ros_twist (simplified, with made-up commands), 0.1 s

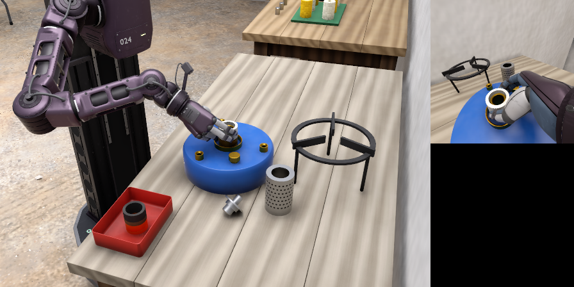R 550 -71 911, 27 70 -67, 93 -36 0, 39, tips 13 13 105, 21 64 105, 5 64 105, -9 36 47, -18 35 43. Base. Camera 1173 -723 1474, -59 58 -55, 72 70 -3

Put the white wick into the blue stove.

twist: {linear: {x: 0.002, y: -0.001, z: 0.089}, angular: {x: 0.00, y: 0.00, z: 0.00}}
gripper: {position: 0.041}
thumb: {thumb_x: -0.011, thumb_y: -0.022, thumb_z: 0.000}
index: {index_x: 0.000, index_y: 0.031, index_z: 0.000}
middle: {middle_x: 0.001, middle_y: 0.032, middle_z: 0.001}
ring: {ring_x: 0.000, ring_y: 0.000, ring_z: 0.000}
little: {little_x: 0.000, little_y: 0.000, little_z: 0.000}
cmd_vel: {linear: {x: 0.000, y: 0.000}, angular: {z: 0.00}}
